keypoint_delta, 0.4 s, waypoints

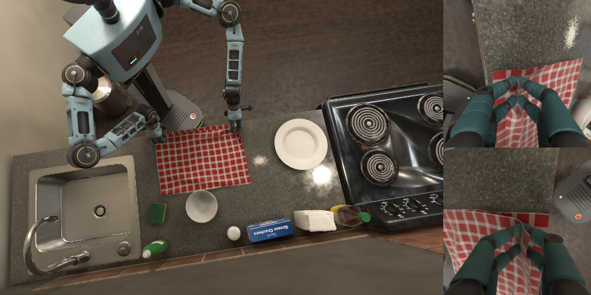R -323 1205 301, 5 95 -31, -14 31 94, 0, tips 19 1 129, 19 12 133, -19 12 131, -19 0 128. L 58 1205 368, 7 88 -48, 13 -48 -87, 0, tips 18 5 132, 19 -6 132, -19 -6 132, -19 7 133. Camera 2153, -1 98 21, 100 1 0

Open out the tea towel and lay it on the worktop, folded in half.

R497519515501501501501501501t500521487i500461473m500467479r500527480 L499517509497508513497506514t500474484i500537473m500537472r500461471
